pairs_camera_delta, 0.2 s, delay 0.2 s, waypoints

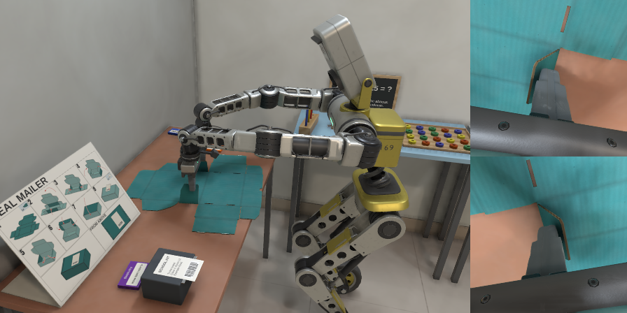R -134 12 1559, -5 88 47, -10 46 -88, 0. L -155 112 1371, 0 88 47, -9 47 -88, 0. Base. Camera 1565, 0 -88 -47

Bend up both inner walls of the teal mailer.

R: position x=+32 y=-46 z=+58 rotation rx=+0.4 ry=+0.9 rz=+2.7 grip=+1 | L: position x=+19 y=+24 z=-75 rotation rx=-0.1 ry=+0.9 rz=+2.0
